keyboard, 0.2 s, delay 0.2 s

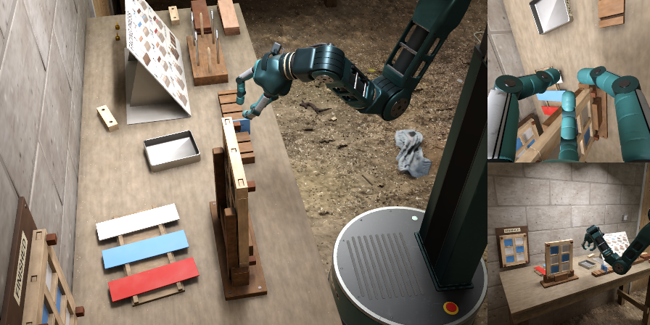R -4 870 1090, -51 85 12, 71 50 -50, 25, tips 0 -21 153, 18 10 153, -18 10 152. Base. Camera 1926, -1 70 72, 100 2 0

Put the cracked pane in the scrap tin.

> a6 f29 w30 k3 e9 l4
